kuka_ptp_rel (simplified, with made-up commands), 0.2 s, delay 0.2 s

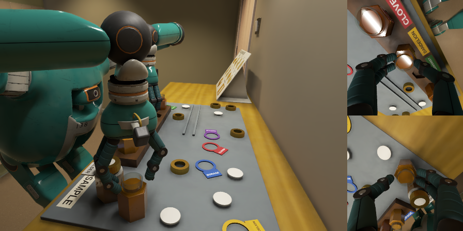R joints 115 89 -78 99 -75 92 -6, 509 -349 90, -1 0 -100, -74 -68 0, 45, tips 0 -32 146, 12 31 147, -12 31 147. L joints 131 46 -78 114 -72 87 -118, 386 3 93, 0 1 -100, -83 55 0, 35, tips 0 26 145, 12 -25 146, -12 -26 146. Torso joints 376. Base. Camera 664 -628 330, -26 90 -36, 96 29 2

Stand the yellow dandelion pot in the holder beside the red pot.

R: GRIP(18.5)
R: SET_thumb({thumb_x 0.0, thumb_y 3.6, thumb_z 0.0})
R: SET_index({index_x 0.0, index_y -3.5, index_z 0.0})
R: SET_middle({middle_x 0.0, middle_y -3.0, middle_z 0.0})
L: PTP_REL {A1 0.73, A2 0.19, A3 0.75, A4 -0.59, A5 1.07, A6 0.92, A7 -0.35}
L: GRIP(58.6)
L: SET_thumb({thumb_x 0.0, thumb_y 1.2, thumb_z 0.1})
L: SET_index({index_x 0.0, index_y 1.0, index_z 0.0})
